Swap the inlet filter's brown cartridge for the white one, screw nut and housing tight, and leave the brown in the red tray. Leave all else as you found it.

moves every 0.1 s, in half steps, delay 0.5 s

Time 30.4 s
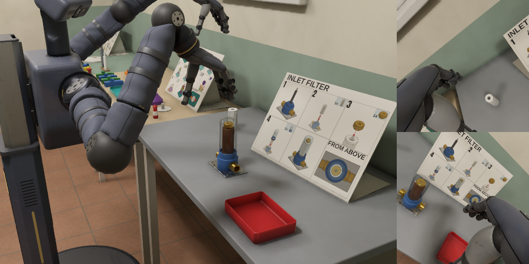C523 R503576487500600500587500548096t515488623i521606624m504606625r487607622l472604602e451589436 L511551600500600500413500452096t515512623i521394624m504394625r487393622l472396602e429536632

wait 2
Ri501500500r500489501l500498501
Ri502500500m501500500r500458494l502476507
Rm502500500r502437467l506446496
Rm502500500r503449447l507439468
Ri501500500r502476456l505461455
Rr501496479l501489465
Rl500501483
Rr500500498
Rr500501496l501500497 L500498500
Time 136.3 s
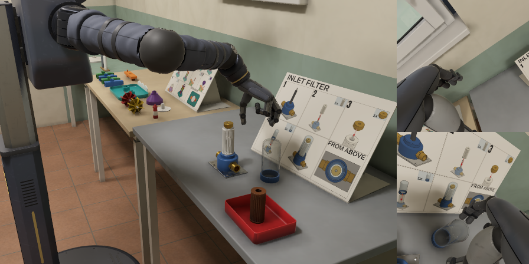C523 R545606522499600499599501511067t514506624i523588626m506588625r490541564l478540558e477540452 L511502600500600500413500452096t515512623i521394624m504394625r487393622l472396602e429487632

hold
R499502502
R500516500
R500534500
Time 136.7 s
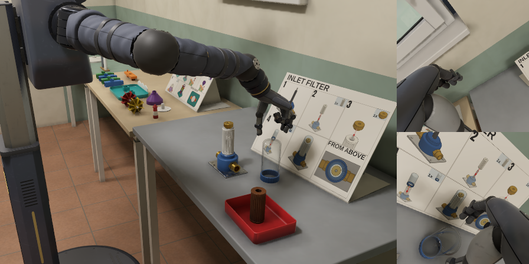C523 R553610517500600500593500537067t515505624i523588626m506588625r490541566l479539559e476541452 L511503600500600500413500452096t515512623i521394624m504394625r487393622l472396602e429487632

R500546500
R499550502t500504500i500498500m500497500
R499544502t500513500i500489500m500488500
R500534500m500488500
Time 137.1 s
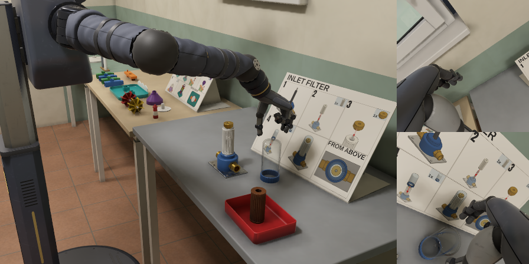C523 R552611517500600500593500536067t515505624i523588626m506588625r490541566l479539560e477541452 L511502600500600500413500452096t515512623i521394624m504394625r487393622l472396602e429487632

R500520500t500512500i500489500m500488500e507500507
R498510499t500502500i500499500m500498500
R498506499t501515498i500495499m500494498r500500498l500500498
Rt502528494i499489498m500489496r500500497
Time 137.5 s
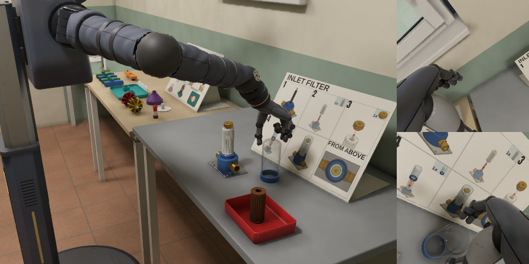C523 R552620517500600500593500536064t515507624i523587626m506586625r490541566l479539560e478543454 L511502600500600500413500452096t515512623i521394624m504394625r487393622l472396602e429487632

Rt503532492i499486497m500485495l500500497
Rt502533492i498484497m500483496r500500497
R498502499500498500500t502532492i498483497r500500497l501501498
R498480499500492500500r500500497l501501498
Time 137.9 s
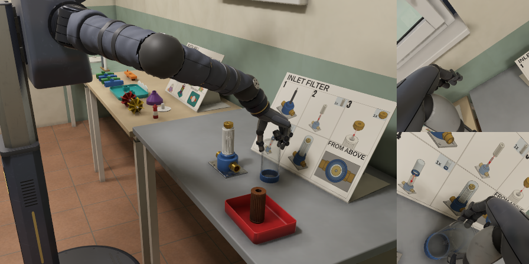C523 R553623518500600500593500536051t515513625i524579626m506578626r490541566l479539560e479543455 L510502600500600500413500452096t515512623i521394624m504394625r487393622l472396602e430487632

R498454499500484500500r500500497l501501498
R496426502500466500500
R490414505499448502500i498484497r500500497l500500498
R485408509500436500500
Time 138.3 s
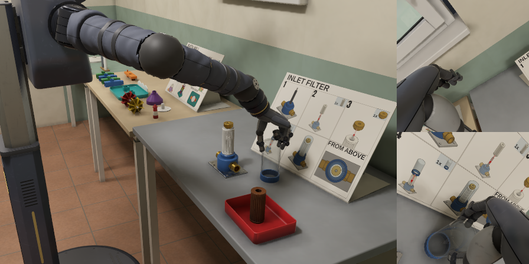C523 R553624518500600500593500537048t515516624i524578625m506578625r490541563l479540556e479543455 L511502600500600500413500452096t515512623i521394624m504394625r487393622l472396602e430487632

R477412514500428500500r500501498l500500498
R471416519502420501500
R456422527502412501500
R441426536500408500500r499501499l500501499
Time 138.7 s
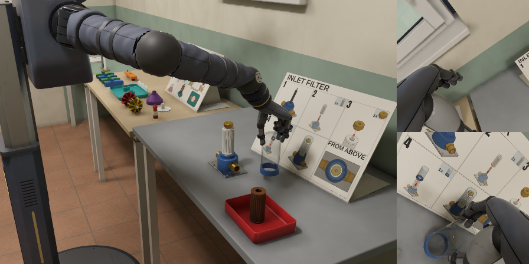C523 R552613518500600500585500553048t515515624i524578625m506578625r490541560l479541554e476540451 L511503600500600500413500452096t515512623i521394624m504394625r487393622l472396602e430487632

R428432544500404500500
R423440548499406502500e532488531 Le498500499
R421452549499414502500r500501499e531486532
R426464545499428502500
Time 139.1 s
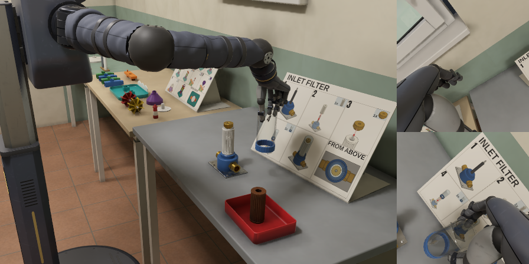C523 R547595521500600500546500589048t515515624i524578625m506578625r491541557l479541552e475538451 L511502600500600500413500452096t515512623i521394624m504394625r487393622l472396602e429487632

R443492532499448502500
R467516517499468502500
R487518506499486502500
hold
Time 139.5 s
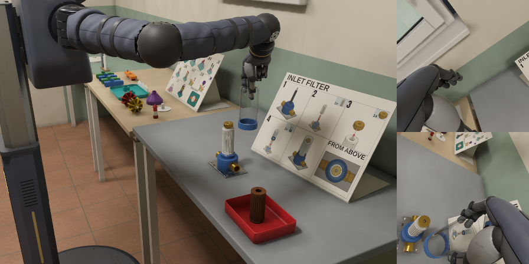C523 R532581530501600500480500598048t515515624i524578625m506578625r490542557l478542551e481536456 L511502600500600500413500452096t515512623i521394624m504394625r487393622l472396602e429487632

hold
R499500502
R499502502
R499518502500496500500
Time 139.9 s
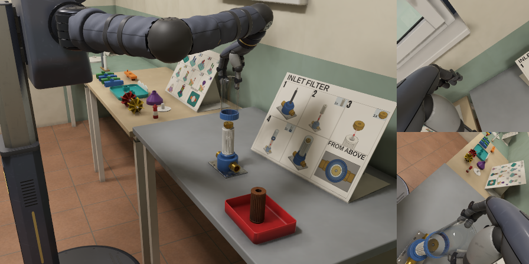C523 R522581536500600500448500586048t515515624i524578625m506578625r490543556l478542551e484536460 L511502600500600500413500452096t515512623i521394624m504394625r487393622l472396602e429487632

R502538501500486500500
R502552501500458500500
R501560503500428500500
R499564504500414500500e546516568
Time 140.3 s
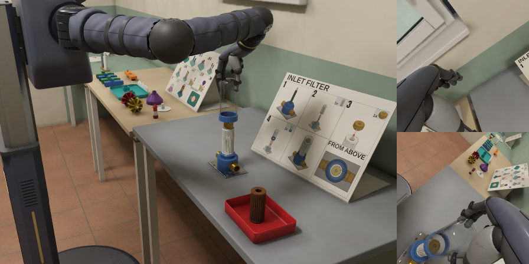C523 R521581536500600500448500586048t515515624i524578625m506578625r490543556l478542551e484536460 L511502600500600500413500452096t515512623i521394624m504394625r487393622l472396602e429487632

R498564503500410500500t504533491e542512571
R499562502498414499500
R497562501498422499500
R498548499500446500500
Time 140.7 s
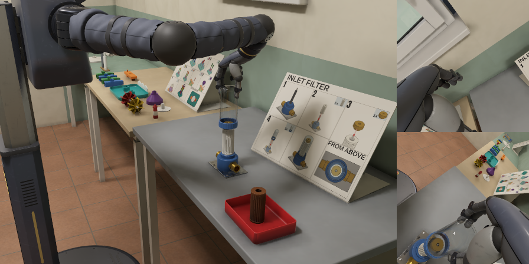C523 R522590536500600500431500572048t515515624i524578625m506578625r490543556l478542551e489540466 L511502600500600500413500452096t515512623i521394624m504394625r487393622l472396602e429487632

R498532499500474500500
R500522500500492500500
R500518500t502532491
hold
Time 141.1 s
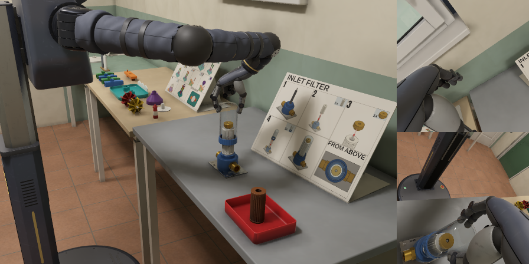C523 R522604536500600500401500517048t516515624i524578625m506578625r490543556l478542551e496543480 L511502601500600500413500452096t515512623i521394624m504394625r487393622l472396602e429487632

R497502501
hold
hold
R499502502500516500500t501531493m500485496
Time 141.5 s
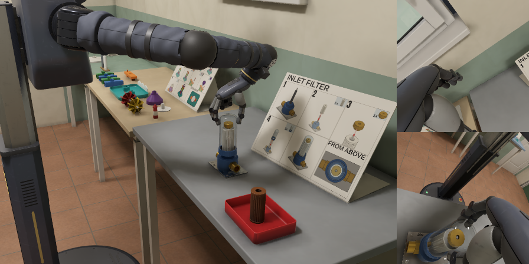C523 R521611536500600500400500498048t517515624i524578625m506578625r490543556l478542551e497546483 L511502600500600500413500452096t515512623i521394624m504394625r487393622l472396602e429487632

R499502502500538500500t500529493i498486498m500486496
R500504500500566500500t500527494i498487498
R500504500500590500500t500526495m500487497e469494437
R500504500500608500500t501525495i498488498m500488497
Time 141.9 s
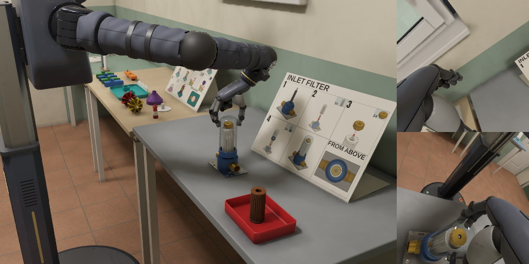C523 R521611536500600500400500498048t517515624i524578625m506578625r490543556l478542551e497546483 L511502600500600500413500452096t515512623i521394624m504394625r487393622l472396602e429487632

R500504500500618500500
R501504498501622498500
R501504498501618498500t502531493i498486498m499486496
R501502498502604501500t502534492i498484498m499484496
